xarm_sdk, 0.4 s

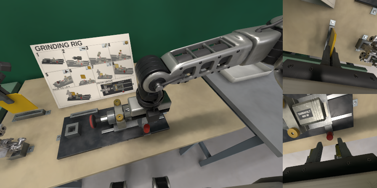R 297 -45 135, 0 0 -100, 17 -99 0, 44. L 439 492 133, 0 0 -100, -98 -18 0, 4. Base. Head -5 50. Camera 117 -6 497, 64 -6 -77, -9 -100 0
right.set_servo_cartesian([296.9, -44.6, 134.5, -179.9, 0.0, 9.8])
right.set_gripper_position(340)
left.set_servo_cartesian([439.0, 492.2, 133.1, 179.9, 0.0, -79.8])
left.set_gripper_position(27)
base.move(0.0, 0.0, 0.0)
head.move(-5.3, 50.0)

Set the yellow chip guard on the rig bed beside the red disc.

right.set_servo_cartesian([296.7, -45.0, 134.5, -179.8, 0.0, 9.8])
left.set_servo_cartesian([428.9, 394.8, 159.7, 179.9, 0.1, -79.9])
left.set_gripper_position(0)
base.move(-0.1, 0.0, 0.0)
head.move(-5.2, 49.9)
